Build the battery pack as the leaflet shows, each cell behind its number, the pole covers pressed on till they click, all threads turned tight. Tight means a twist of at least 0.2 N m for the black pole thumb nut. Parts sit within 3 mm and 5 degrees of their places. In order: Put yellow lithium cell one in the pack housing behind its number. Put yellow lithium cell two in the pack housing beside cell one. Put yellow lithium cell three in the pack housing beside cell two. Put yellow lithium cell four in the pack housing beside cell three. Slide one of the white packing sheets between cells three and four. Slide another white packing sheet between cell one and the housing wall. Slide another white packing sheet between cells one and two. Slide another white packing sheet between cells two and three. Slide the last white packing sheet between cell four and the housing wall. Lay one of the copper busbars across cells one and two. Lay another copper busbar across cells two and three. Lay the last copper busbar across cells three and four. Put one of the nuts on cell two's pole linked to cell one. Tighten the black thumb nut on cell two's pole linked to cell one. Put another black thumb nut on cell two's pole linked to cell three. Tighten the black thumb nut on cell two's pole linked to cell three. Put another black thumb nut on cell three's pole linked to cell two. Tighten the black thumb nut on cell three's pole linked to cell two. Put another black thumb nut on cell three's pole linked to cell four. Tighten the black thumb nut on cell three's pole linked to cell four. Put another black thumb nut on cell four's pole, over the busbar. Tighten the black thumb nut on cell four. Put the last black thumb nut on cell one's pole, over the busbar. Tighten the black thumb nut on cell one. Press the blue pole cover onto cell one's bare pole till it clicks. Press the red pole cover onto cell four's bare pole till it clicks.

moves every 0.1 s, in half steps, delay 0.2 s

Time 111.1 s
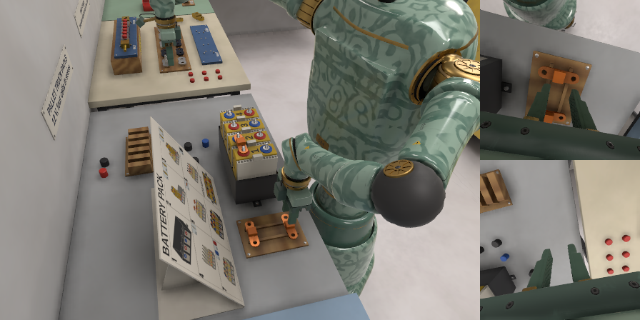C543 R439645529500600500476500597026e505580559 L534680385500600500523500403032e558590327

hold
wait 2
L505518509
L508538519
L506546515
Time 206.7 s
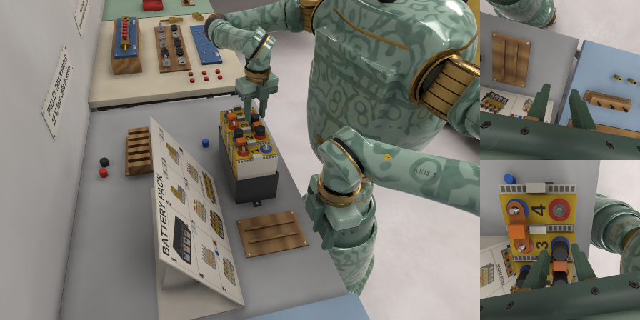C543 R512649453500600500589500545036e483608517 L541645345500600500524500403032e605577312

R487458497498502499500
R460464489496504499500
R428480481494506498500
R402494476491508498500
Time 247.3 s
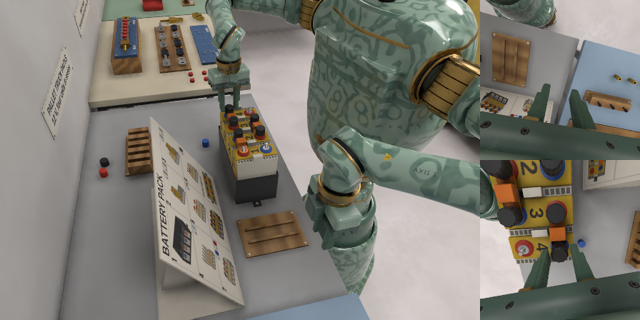C543 R493648463500600500408500461033e486588535 L541645345500600500524500403032e604577312

R503500500500382500500
R502500501502382501500
R500498500502380501500
R500498500500388500500
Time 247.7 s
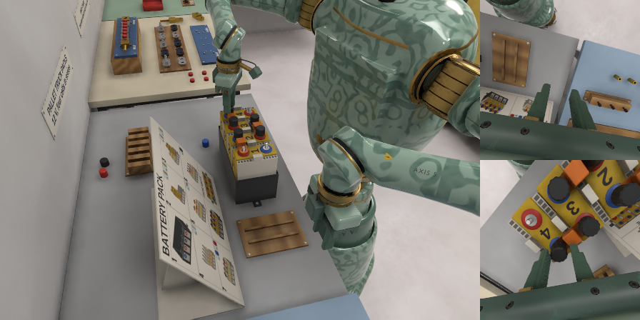C543 R493648463500600500484500401033e486583535 L541645345500600500524500403032e604577312

R500498500500432500500
R500500500500476500500
R502500501
hold
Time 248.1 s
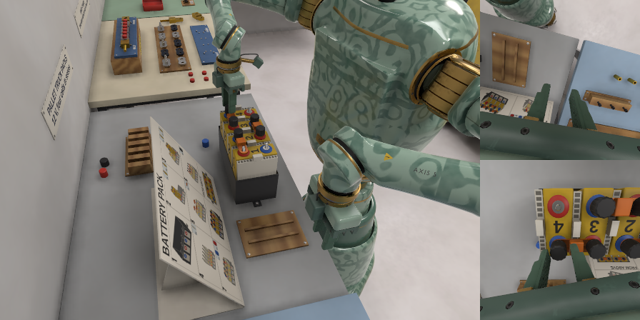C543 R493648463500600499546500411033e486580534 L541645345500600500524500403032e604577312

R502498501500510500467
R502500501500550500500e500500497
R501500498500594500500
R501500498500616500500
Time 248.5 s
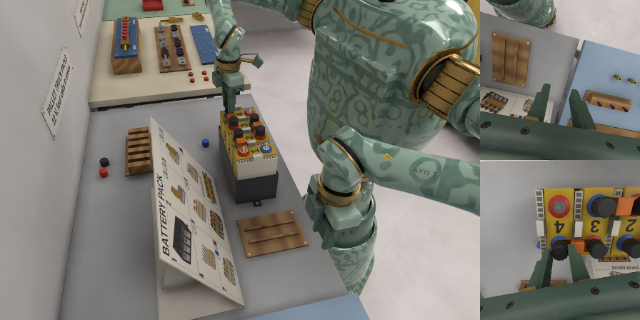C543 R493648463500600500544500410026e486580535 L541645345500600500524500403032e604577312

R501500498498620499500
R502500497498620499500
R502500497497620500500
R502500497497620500500
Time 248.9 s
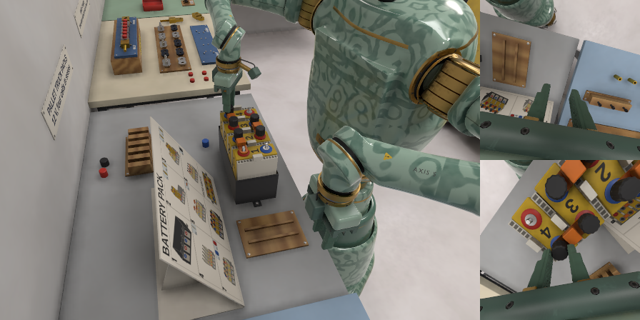C543 R493648464500600501458501409025e486583535 L541645345500600500524500403032e604577312

R502500497497620500500
R501500496497620500500
R501500496497620500500
R501500496497620500500
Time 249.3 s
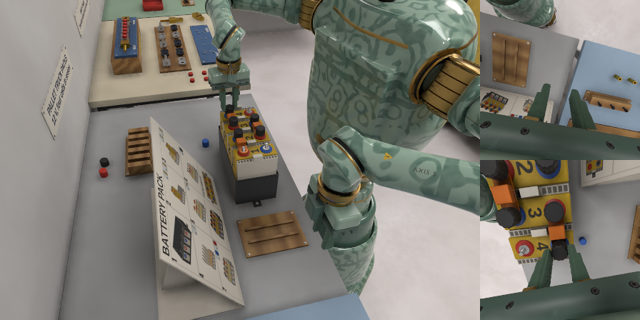C543 R493648464500600501403500477025e486587535 L541645345500600500524500403032e604577312

R501500496497620500500
R500500497497620500500
R500500497497620500500
R500500497499622502500
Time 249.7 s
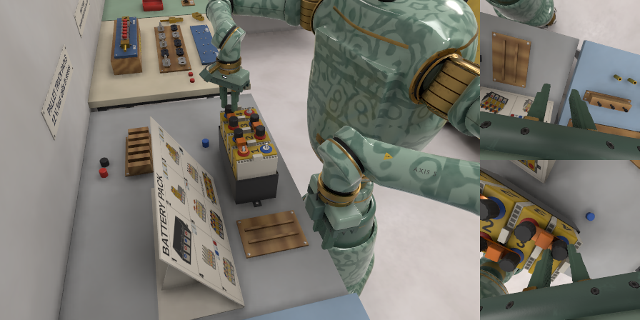C543 R493648464501600501421500561025e486592535 L541645345500600500524500403032e604577312

R500500497499620502500
R500500497499620502500
R498500499499620502500
R498500499497620500500
